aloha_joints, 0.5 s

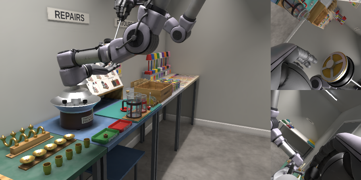R joints 25 19 118 94 -98 -41, 452 -120 621, 2 52 -85, -4 85 52, 19, tips 15 28 124, 22 63 126, 5 60 125, -12 43 56, -28 40 51. L joints 17 5 63 104 -104 74, 435 48 450, -21 -63 74, 0 76 65, 96, tips 15 12 123, 26 -104 125, 5 -106 125, -16 -106 122, -39 -101 104. Torso joints 767. Base. Camera -123 888 513, 43 -87 -23, -90 -44 1
[0.304, 0.080, 1.104, 1.821, -1.808, 1.286, 1.00, 0.015, 0.012, 0.123, 0.026, -0.104, 0.125, 0.005, -0.106, 0.125, -0.016, -0.106, 0.122, -0.039, -0.101, 0.104, 0.436, 0.332, 2.061, 1.638, -1.718, -0.714, 0.19, 0.015, 0.028, 0.124, 0.022, 0.063, 0.126, 0.005, 0.060, 0.125, -0.012, 0.043, 0.056, -0.028, 0.040, 0.051, 0.767, 0.000, 0.000, 0.000]

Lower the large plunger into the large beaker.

[0.465, 0.049, 0.842, 1.918, -1.893, 1.561, 1.00, 0.015, 0.011, 0.124, 0.026, -0.105, 0.124, 0.005, -0.106, 0.125, -0.016, -0.106, 0.122, -0.039, -0.102, 0.104, 0.498, 0.234, 2.047, 1.626, -1.661, -0.623, 0.04, 0.019, 0.069, 0.104, 0.020, 0.039, 0.116, 0.005, 0.041, 0.114, -0.012, 0.042, 0.056, -0.027, 0.040, 0.051, 0.767, 0.000, 0.000, 0.000]
